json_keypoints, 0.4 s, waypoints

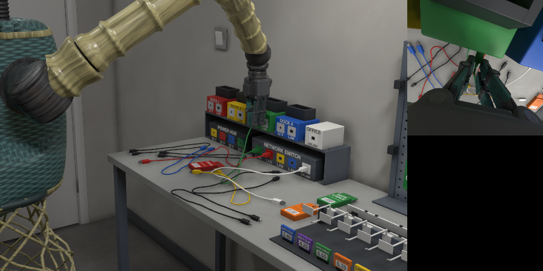R 822 -175 958, -1 0 -100, -2 -100 0, 14. Base. Camera -366 -1544 1413, 56 79 -27, 82 -58 0
{"arm": {"points": [823.3, -174.5, 1078.4, 822.2, -157.8, 958.4, 821.5, -191.6, 958.5]}, "base": [0.0, 0.0, 0.000]}

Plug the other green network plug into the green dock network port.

{"arm": {"points": [825.0, -174.8, 1078.2, 825.4, -164.7, 958.2, 825.0, -185.1, 958.2]}, "base": [0.2, 0.0, 0.000]}
